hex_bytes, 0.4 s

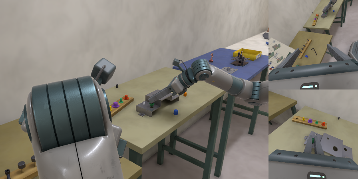R 93 473 1045, -71 64 28, 37 -1 93, 10. L -108 283 424, -17 62 76, 94 33 -5, 128. Base. Camera 544, 1 38 93, 100 -2 0

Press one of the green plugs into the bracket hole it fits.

7977FC84B800800800FFF800800800800800800000800800800
